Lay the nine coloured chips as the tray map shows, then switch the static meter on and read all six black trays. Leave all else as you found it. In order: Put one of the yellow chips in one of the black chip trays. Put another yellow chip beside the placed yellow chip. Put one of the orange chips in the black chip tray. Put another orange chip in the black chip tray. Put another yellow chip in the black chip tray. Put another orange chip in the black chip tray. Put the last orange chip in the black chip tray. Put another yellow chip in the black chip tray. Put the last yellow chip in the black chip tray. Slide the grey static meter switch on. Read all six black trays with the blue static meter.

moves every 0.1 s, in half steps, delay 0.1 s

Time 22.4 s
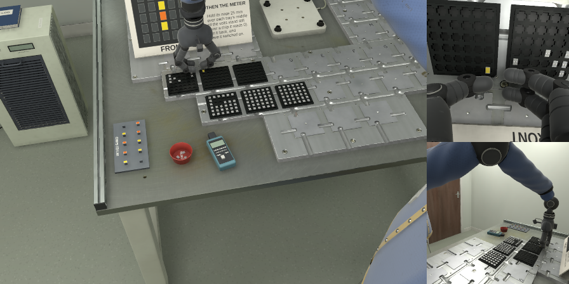C552 R477758536500600500401500484013t500482659i515517660m485517660e583644517

hold
R501496494
R502496492
hold
R501498494
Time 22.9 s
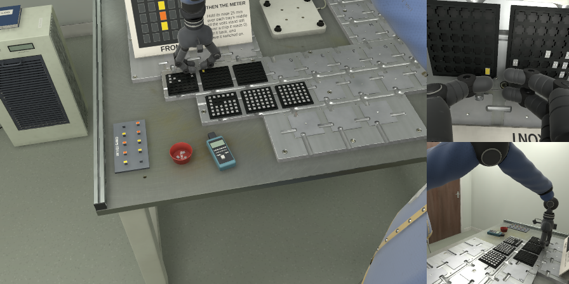C552 R477758535500600500401500484013t500482659i515517660m485517660e583644517

R501498494
R501496494
hold
hold
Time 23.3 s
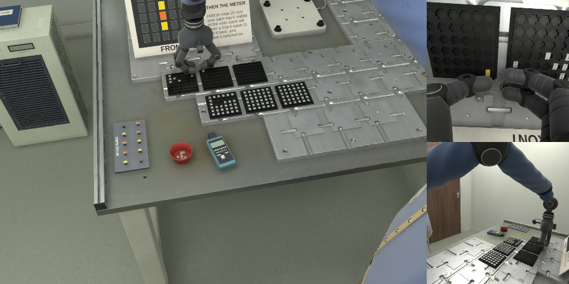C552 R477758534500600500401500484013t500482659i515517660m485517660e583644517

hold
R505490497
R509484496
R513484497
R516488496
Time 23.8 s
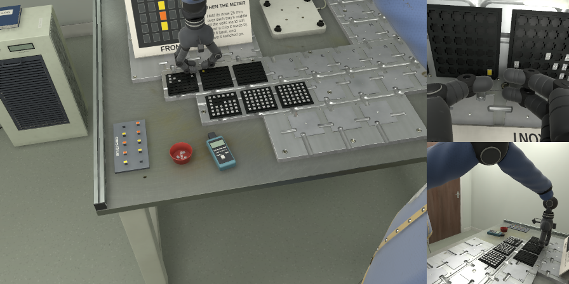C552 R478756534500600500401500484013t500482659i515517660m485517660e585643518

R516490496
R511492497
hold
hold
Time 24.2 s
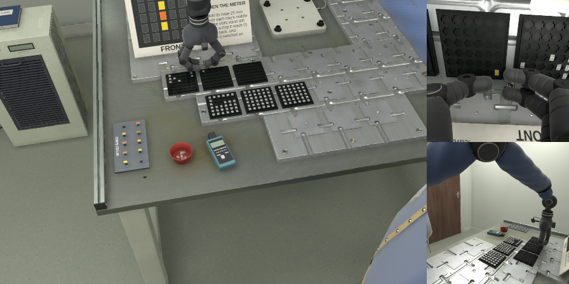C552 R481755534500600500401500484013t500482659i515517660m485517660e587642519

hold
R499486494
R495476488500498500500
R481472475
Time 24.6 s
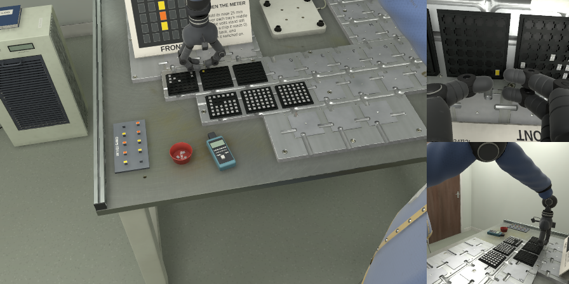C552 R481753534500600500401500484013t500482659i515517660m485517660e587641518

R472478464500494500500
R463486456500484500500e460494472
R459492451500474500500
R444494435500460500500
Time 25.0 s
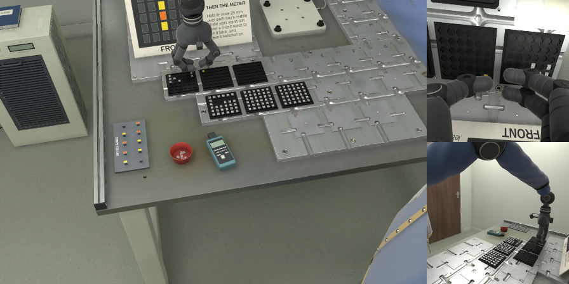C552 R474750527500600500403500475013t500482659i515517660m485517660e581639512

R428494416500450500500
R420496406502444500500e418494432
R418498406500442500500e419494427
R420496408500442502500
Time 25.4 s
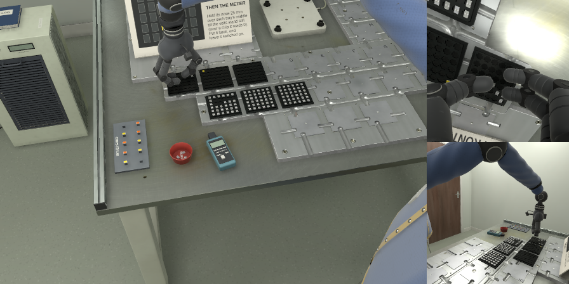C552 R459750509501600500419501442013t500482659i515517660m485517660e565636499

R420496408500442502500e421522435
R420498406500442502500e422526431
R420500406500444500500
R420496406502444500500
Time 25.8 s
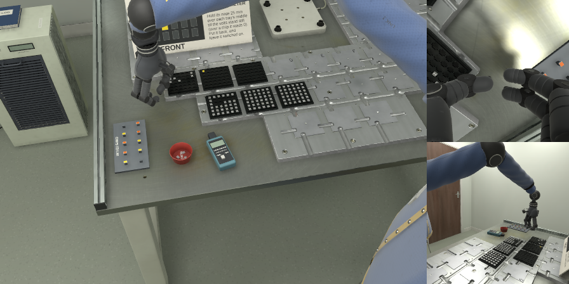C552 R442750490501600500450500413013t500482659i515517660m485517660e549639483

R423496411501446502500e427528418
R440498427500456502500e442534436
R455502448500468502500
R467504459500480502500
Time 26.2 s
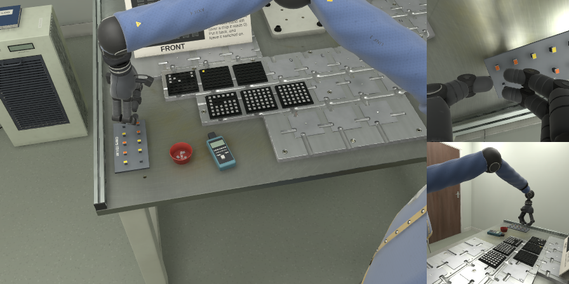C552 R426750473501600500486500401013t500482659i515517660m485517660e537643468

R470506464500488502500
R475518467
R480526474
R488526483
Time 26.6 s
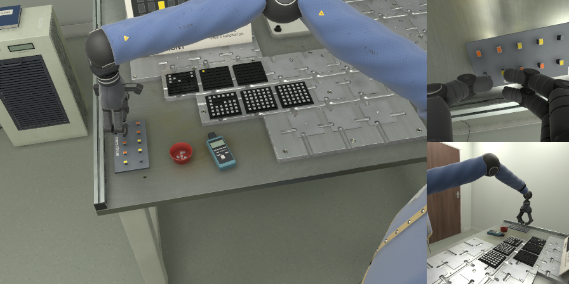C552 R421753467500600500491500400013t500482659i515517660m485517660e532647462

R496518493
hold
R502500499
hold
